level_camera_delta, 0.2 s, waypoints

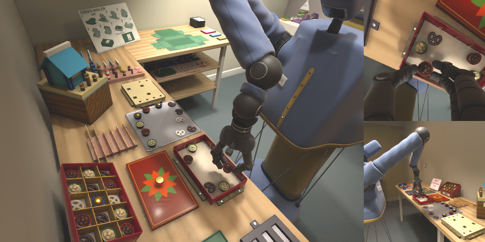R 196 599 468, 0 100 -1, -82 1 57, 31, tips 0 -27 177, 15 27 178, -15 25 178. Base. Camera 674, 3 65 76, 100 -5 0

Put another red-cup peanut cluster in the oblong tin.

R502523500500490500485t500507498i500495499m500494498 B500500500
